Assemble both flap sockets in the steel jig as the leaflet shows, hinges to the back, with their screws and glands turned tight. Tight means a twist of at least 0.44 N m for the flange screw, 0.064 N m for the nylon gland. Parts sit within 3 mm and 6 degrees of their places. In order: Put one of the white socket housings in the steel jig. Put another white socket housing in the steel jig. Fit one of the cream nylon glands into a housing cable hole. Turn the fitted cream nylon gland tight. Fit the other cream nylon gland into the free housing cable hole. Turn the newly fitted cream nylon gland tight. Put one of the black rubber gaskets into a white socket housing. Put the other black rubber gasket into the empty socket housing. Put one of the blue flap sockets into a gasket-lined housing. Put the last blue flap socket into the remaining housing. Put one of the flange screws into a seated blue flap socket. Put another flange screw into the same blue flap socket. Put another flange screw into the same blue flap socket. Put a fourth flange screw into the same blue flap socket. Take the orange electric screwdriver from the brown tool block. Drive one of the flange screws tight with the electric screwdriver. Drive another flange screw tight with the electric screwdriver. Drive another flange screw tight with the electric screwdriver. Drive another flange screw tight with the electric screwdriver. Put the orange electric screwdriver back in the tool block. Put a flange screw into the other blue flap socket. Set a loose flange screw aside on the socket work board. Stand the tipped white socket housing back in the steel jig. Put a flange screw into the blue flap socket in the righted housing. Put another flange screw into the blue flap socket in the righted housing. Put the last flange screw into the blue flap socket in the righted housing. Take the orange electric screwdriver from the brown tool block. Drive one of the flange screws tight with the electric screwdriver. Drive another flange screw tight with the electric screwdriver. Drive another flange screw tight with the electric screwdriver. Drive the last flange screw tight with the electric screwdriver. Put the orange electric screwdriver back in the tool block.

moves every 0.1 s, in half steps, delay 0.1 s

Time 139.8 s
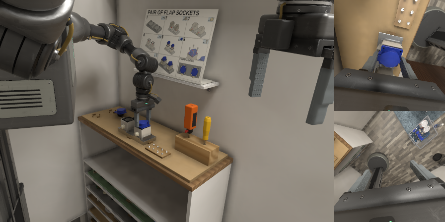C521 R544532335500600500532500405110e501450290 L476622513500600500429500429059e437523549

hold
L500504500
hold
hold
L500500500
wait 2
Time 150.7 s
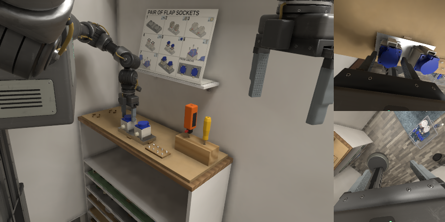C521 R544532335500600500532500405110e501450290 L456623532500600500572500430068e410522555

L500496500
L500490500
L502482499
L500474497
L498462497
L491444491
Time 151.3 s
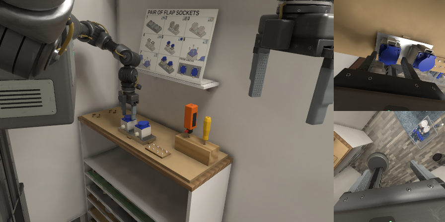C521 R544532335500600500532500405110e501450290 L456619532500600500572500430068e409521555

L489444488
L491464491
hold
hold
L501502502
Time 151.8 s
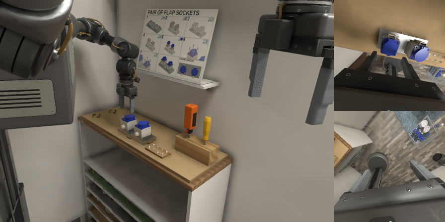C521 R544532335500600500532500405110e501450290 L454611530500600500572500430068e406517556

hold
hold
hold
hold
L499500498
